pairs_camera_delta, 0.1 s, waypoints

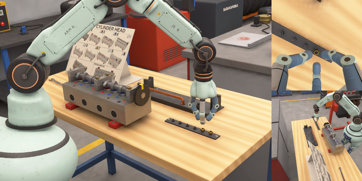R 240 98 1296, 6 92 38, 72 22 -66, 22, tips 0 -19 146, 17 10 147, -16 9 146. Base. Camera 655, -6 -92 -38

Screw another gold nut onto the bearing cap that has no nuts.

position x=+0 y=+2 z=+1 rotation rx=-0.1 ry=+0.2 rz=-0.2 grip=+1 thumb thumb_x=+0 thumb_y=+1 thumb_z=+0 index index_x=-1 index_y=-1 index_z=+0 middle middle_x=+0 middle_y=+0 middle_z=+0 | base forward=+0 left=+0 turn_left=+0.0
